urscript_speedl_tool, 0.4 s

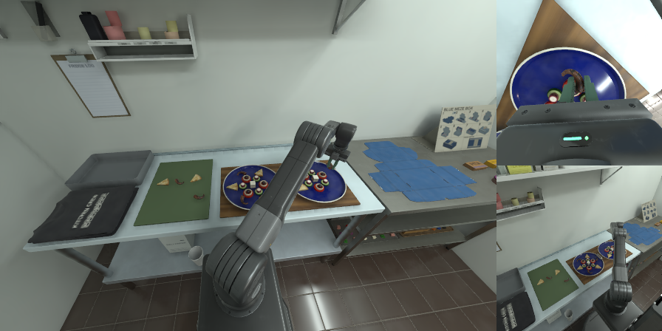R 472 638 698, 0 100 -1, 76 0 -65, 18. Base. Head -7 42. Camera 718, 0 67 74, 100 0 0

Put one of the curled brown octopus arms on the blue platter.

speedl(in_tool([0.003, 0.004, 0.001, 0.00, 0.00, 0.00]), a=5)
rq_move(218)
set_base([0.000, 0.000, 0.000])
set_head([0.00, 0.00])
